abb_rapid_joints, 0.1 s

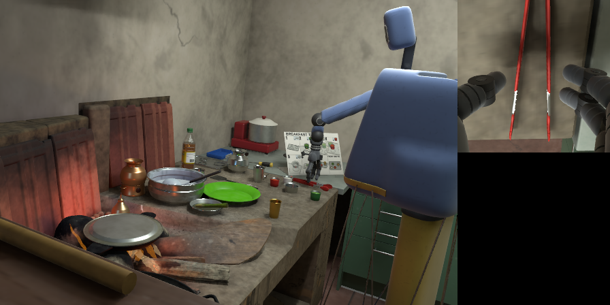R joints 99 59 -127 100 -61 0 -152, 696 -499 53, -1 0 -100, 19 -98 0, 66, tips 0 -45 176, 15 43 178, -15 43 178. Torso joints 759. Base. Camera -578 1638 748, 66 -71 -23, -72 -69 8
MoveAbsJ [98.7,58.7,-127.0,99.7,-60.7,-0.4,-151.5], vmax, fine, tool0;
g_MoveTo 65.7;
Set_thumb [0.0,-44.7,176.3];
Set_index [15.2,43.5,177.9];
Set_middle [-15.2,43.5,177.9];
Set_torso [759.4];
Set_base [0.0,0.0,0.0];

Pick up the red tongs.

MoveAbsJ [96.3,58.7,-126.0,98.9,-59.5,-1.6,-152.0], vmax, fine, tool0;
g_MoveTo 66.3;
Set_thumb [0.0,-44.6,176.7];
Set_index [15.2,43.1,178.5];
Set_middle [-15.2,43.2,178.5];
Set_torso [757.1];
Set_base [0.3,-0.1,0.0];
